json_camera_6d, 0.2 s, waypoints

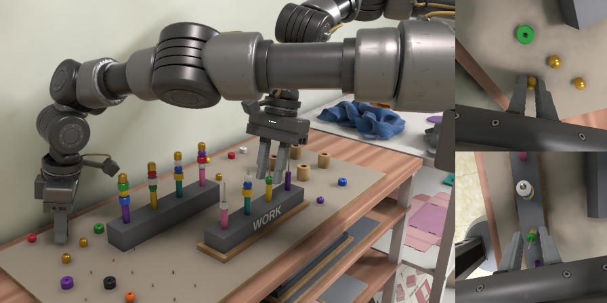R 81 47 940, -16 97 17, -81 -23 54, 26. L -310 152 899, -14 92 37, 16 39 -91, 14. Base. Camera 521, 0 -92 -39
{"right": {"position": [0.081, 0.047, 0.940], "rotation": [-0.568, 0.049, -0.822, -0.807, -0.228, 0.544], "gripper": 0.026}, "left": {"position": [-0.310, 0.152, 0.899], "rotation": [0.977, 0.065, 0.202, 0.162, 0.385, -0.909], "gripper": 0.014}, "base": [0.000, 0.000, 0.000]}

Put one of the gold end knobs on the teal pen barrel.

{"right": {"position": [0.081, 0.021, 0.932], "rotation": [-0.580, 0.039, -0.814, -0.797, -0.234, 0.557], "gripper": 0.033}, "left": {"position": [-0.304, 0.129, 0.884], "rotation": [0.966, 0.042, 0.257, 0.222, 0.381, -0.898], "gripper": 0.010}, "base": [0.000, 0.000, 0.000]}
